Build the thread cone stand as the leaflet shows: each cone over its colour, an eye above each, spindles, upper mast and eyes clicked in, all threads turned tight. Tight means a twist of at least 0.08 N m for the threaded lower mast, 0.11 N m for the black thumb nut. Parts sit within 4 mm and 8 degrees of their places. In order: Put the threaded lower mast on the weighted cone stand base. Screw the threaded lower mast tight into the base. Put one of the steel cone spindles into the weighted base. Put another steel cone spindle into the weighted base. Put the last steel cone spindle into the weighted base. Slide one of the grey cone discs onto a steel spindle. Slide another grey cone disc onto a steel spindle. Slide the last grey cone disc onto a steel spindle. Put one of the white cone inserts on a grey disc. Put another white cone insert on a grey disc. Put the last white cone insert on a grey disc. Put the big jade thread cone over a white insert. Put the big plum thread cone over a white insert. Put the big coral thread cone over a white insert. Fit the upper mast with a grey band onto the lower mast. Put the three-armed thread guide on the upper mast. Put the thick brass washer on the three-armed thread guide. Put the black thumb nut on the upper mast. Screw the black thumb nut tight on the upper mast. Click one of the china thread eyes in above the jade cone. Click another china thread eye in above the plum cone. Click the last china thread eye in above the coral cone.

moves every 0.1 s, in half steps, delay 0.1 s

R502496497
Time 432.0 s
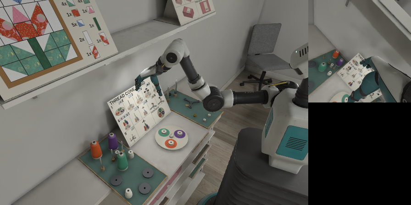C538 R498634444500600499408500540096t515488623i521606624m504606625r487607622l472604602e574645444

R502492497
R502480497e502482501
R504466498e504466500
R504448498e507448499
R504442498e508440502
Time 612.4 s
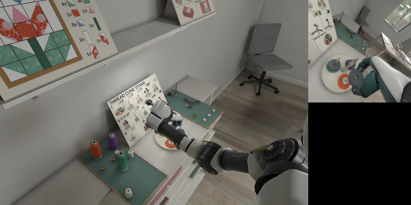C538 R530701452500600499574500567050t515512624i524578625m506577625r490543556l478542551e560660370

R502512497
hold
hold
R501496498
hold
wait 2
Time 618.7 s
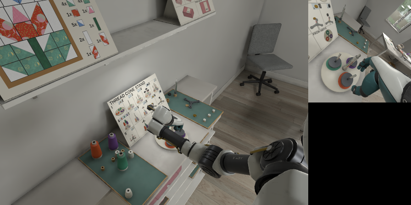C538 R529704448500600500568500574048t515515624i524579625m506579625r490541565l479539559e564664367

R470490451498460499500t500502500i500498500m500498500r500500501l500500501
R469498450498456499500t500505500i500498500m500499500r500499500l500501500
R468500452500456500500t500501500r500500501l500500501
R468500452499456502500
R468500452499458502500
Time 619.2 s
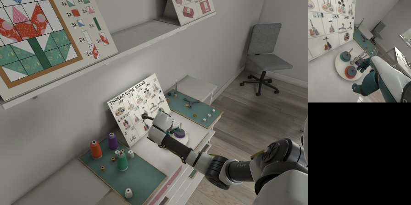C538 R522703437500600500538500593043t515518625i524576625m506576625r490540566l478539560e569671359

R468500452500458500500
R469500453500458500500i500501500
R468500452500456500500
R468500452499456502500
R468500452499458502500
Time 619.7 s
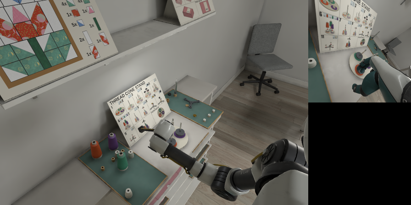C538 R513704426500600500502500600043t515518625i524577625m506576625r490540566l478539560e573675351

R469500453500458500500
R468500454502458501500
R469502453500458500500
R469500453499458502500
R468502452499456502500
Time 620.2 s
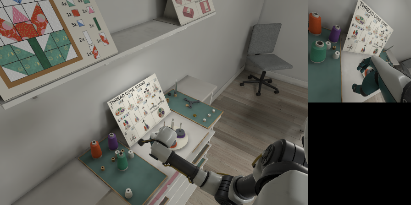C538 R506705414501600500466501594043t515518625i524577625m506576625r490540566l478539560e575678344

R467500453499456502500
R468500452500458500500
R469500453500458500500
R469502453500458500500
R467502453499458502500
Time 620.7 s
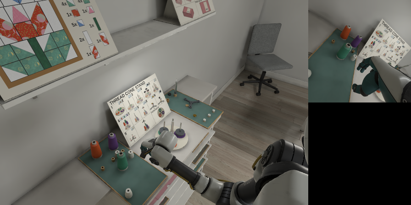C538 R498705403501600500435500576043t515518625i524577625m506576625r490540566l478539560e575680339

R468500452499458502500
R467500453500456500500
R468500452500456500500
R467500453500458500500
R468500452499458502500
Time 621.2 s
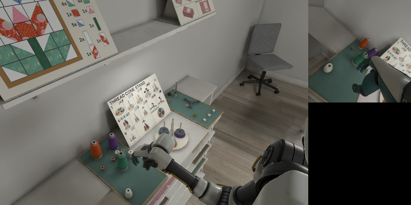C538 R490706392500600500412500547043t515518625i524577625m506576625r490540566l478539560e571680335

R468500452499458502500
R469502453500458500500
R468502454500458500500
R468506454500458500500
R468510454500456500500
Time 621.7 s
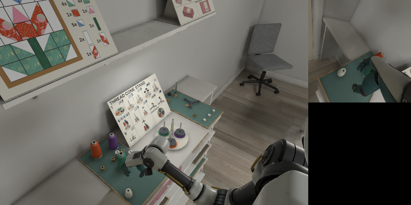C538 R482708381500600500401500513043t515518625i524577625m506576625r490540566l478539560e566680332

R472520456500460500500
R475530463500466500500
R484540472497476501500
R490542485
R499534495500496500500
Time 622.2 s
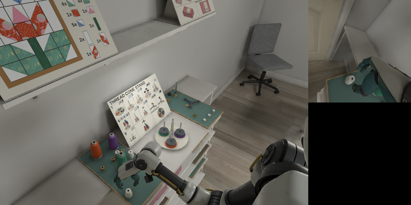C538 R477716373500600499401500487043t515518625i524577625m506576625r490540566l478539560e562679331

hold
hold
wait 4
R498498499
hold
hold
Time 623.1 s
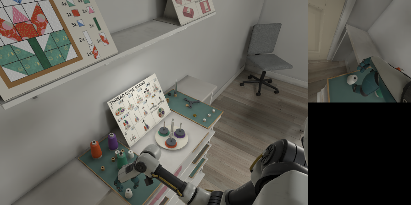C538 R477718373500600500401500487043t515518625i524577625m506576625r490540566l478539560e562679330

hold
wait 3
R498514499
R498530499502502501500
R498542499
R499540497
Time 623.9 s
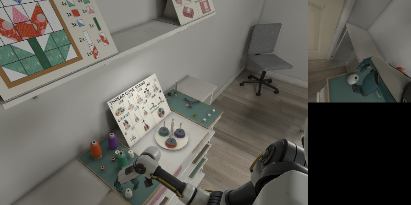C538 R476724374500600500401500488043t515518625i524577625m506576625r490540566l478539560e562679330

R499532497
R499524497
hold
hold
hold
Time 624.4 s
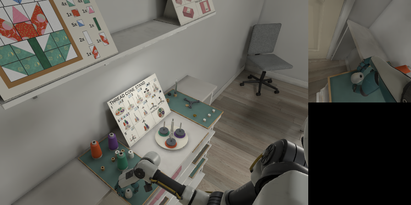C538 R476729374500600500401500488043t515518625i524577625m506576625r490540566l478539560e562679330

Rt500505500i500495500m500495500
hold
R501498498t500505500i500495500m500495500
Rt500504500i500495500m500495500
Rt500504500i500496500m500495500
Rt500504500i500495500m500495500
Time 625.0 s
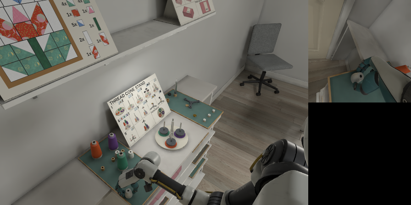C538 R476729374500600500401500488030t515524625i524569625m506569625r490540566l478539560e562679330

Rt500505500i500495500m500495500
Rt499500500i500495500m500499500
Rt500502499i500499500m500499499
Rt500507498i500499499m500497498r500500499l500500499
Rt501512497i500498499m500495498r500500497l501500497
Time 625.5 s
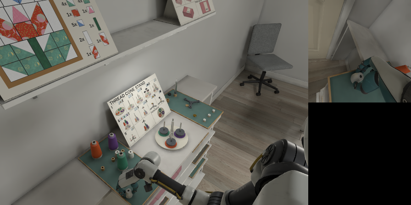C538 R476729374500600500401500488026t515525625i524565626m506566625r490540566l478539560e562679330

Ri499497499
Rt501509498i499496499r500500497l501501497
Rr500500497l501501497
Rr500500497
hold
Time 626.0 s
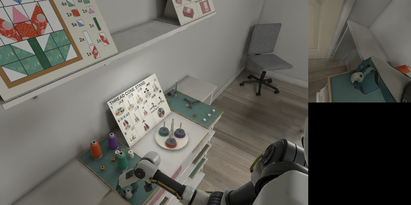C538 R476729374500600500401500488024t515527624i524565625m507566625r490540562l479540555e562679330

Rr500500497l500500498
R499494497
R502476501
R505456507r500501498l500501498
R520444530500502500500
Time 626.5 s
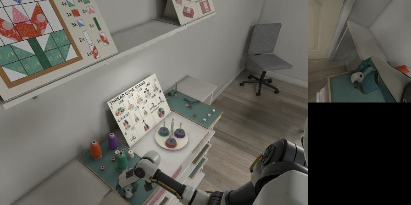C538 R477725374500600500401500488024t515527624i524565625m507566625r491540558l479540553e562679330

R536444555
R550448577r499501499l500501499
R554452586500502500500
R556456587
R557458585500504500500r500502499
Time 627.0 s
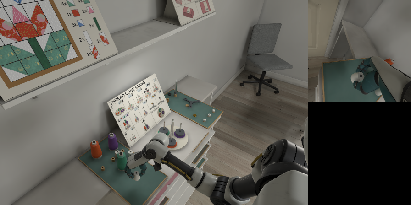C538 R488714392500600500401500490024t515527624i524565625m507566625r490542556l478542551e573676348

R557456585
R555456585500504500500
R552458583
R549462576498502499500
R543466566500502500500
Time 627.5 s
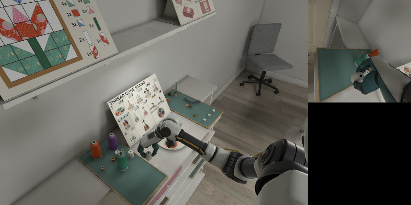C538 R501704413500600500400500492024t515527624i524565625m507566625r490543556l478542551e587665368

R536470555500502500500
R522482531
hold
R499496497
hold
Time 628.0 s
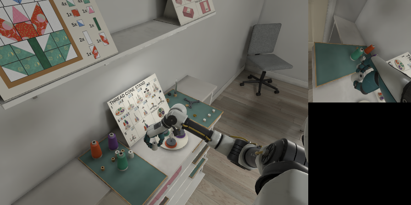C538 R506701421500600500400500493024t515527624i524565625m507566625r490543556l478542551e591660374

hold
B502496500
B508486500
B516472501
B523461501
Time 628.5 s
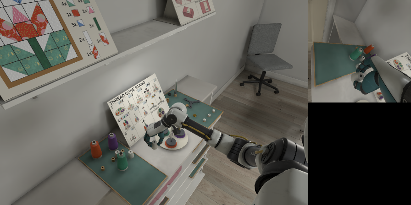C538 R506699425500600501400500493024t515527624i524565625m507566625r490543556l478542551e591660381

B526455501
B525456501
B520464501
B512479500
hold
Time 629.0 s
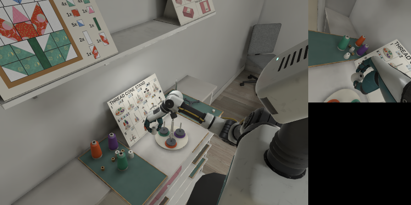C538 R505702451500600499400500493024t515527624i524565625m507566625r490543556l478542551e590660403

hold
hold
hold
hold
hold
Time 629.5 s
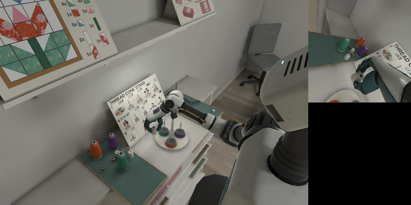C538 R505700448500600500400500493024t515527624i524565625m507566625r490543556l478542551e590660403

hold
hold
hold
hold
hold
